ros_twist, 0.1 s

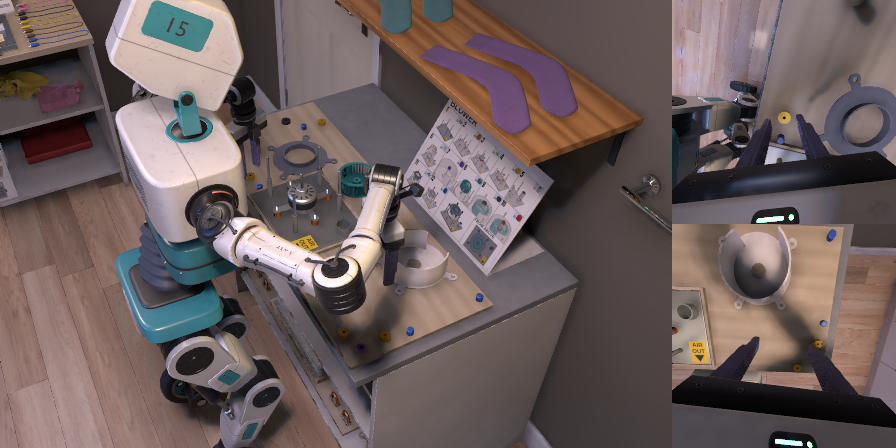R 380 -315 959, 0 1 -100, -11 -99 -1, 91. L 289 271 864, 1 0 -100, 91 41 1, 46. Base. Camera -227 -1247 2142, 34 64 -69, 89 -46 0

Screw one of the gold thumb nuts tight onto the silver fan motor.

right_twist: {linear: {x: 0.003, y: -0.041, z: -0.052}, angular: {x: 0.00, y: 0.00, z: 0.00}}
right_gripper: {position: 0.091}
left_twist: {linear: {x: 0.000, y: 0.000, z: 0.000}, angular: {x: 0.00, y: 0.00, z: 0.00}}
left_gripper: {position: 0.046}
cmd_vel: {linear: {x: 0.000, y: 0.000}, angular: {z: 0.00}}
